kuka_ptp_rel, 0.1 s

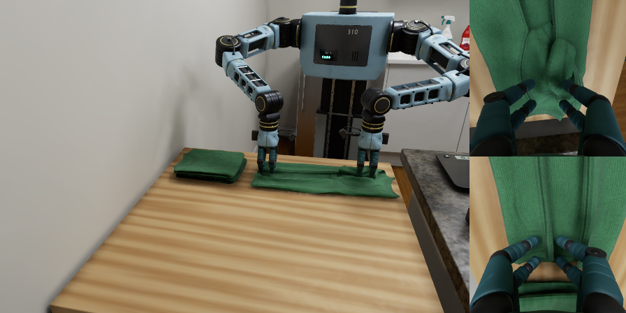R joints 82 34 -107 88 -98 68 -134, 496 -143 875, 3 1 -100, 98 20 3, 23, tips 19 -20 131, 19 20 131, -19 20 131, -19 -20 131. L joints 68 44 -85 102 -105 84 -115, 442 161 901, -6 -1 -100, -99 -12 6, 38, tips 19 27 131, 19 -27 131, -19 -26 131, -19 27 131. Torso joints 762. Base. Camera 1530 210 1425, -82 -38 -43, -41 91 -2

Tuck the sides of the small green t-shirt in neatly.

R: PTP_REL {A1 -0.01, A2 -0.23, A3 0.10, A4 -0.49, A5 0.04, A6 -0.07, A7 -0.23}
L: PTP_REL {A1 0.09, A2 0.36, A3 0.07, A4 1.05, A5 -0.47, A6 0.06, A7 1.53}
L: GRIP(38.1)
